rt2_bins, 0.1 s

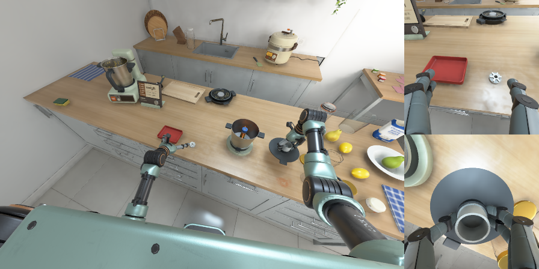R 594 -393 124, 0 0 -100, 34 -94 0, 48, tips 0 -33 145, 12 32 147, -12 32 146. L 563 229 107, 81 -8 -57, -15 -99 -7, 126, tips 0 75 145, 12 -74 147, -12 -74 147. Base. Head 8 52. Camera 129 9 763, 61 9 -79, 14 -99 0

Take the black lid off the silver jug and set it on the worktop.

0 123 131 111 128 128 128 189 128 128 128 128 128 128 128 128 128 128 128 128 128 128 128 0 128 128 128 128 128 128 128 128 128 128 128 128 128 128
